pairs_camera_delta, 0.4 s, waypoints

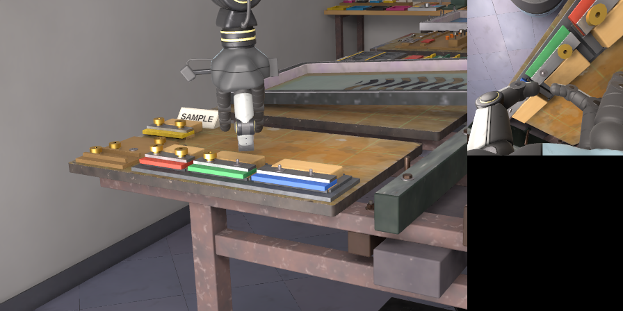R 20 -17 1368, 6 96 27, -4 -27 96, 17, tips 0 -22 158, 30 123 159, 0 19 160, -30 117 164. Base. Camera 431, -6 -96 -28

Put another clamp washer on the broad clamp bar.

position x=-106 y=-22 z=+95 rotation rx=-0.8 ry=-15.0 rz=-3.9 grip=+1 thumb thumb_x=+0 thumb_y=+0 thumb_z=+0 index index_x=+0 index_y=+2 index_z=-2 middle middle_x=+0 middle_y=+0 middle_z=+0 ring ring_x=+0 ring_y=+4 ring_z=-4 | base forward=+0 left=+0 turn_left=+0.0
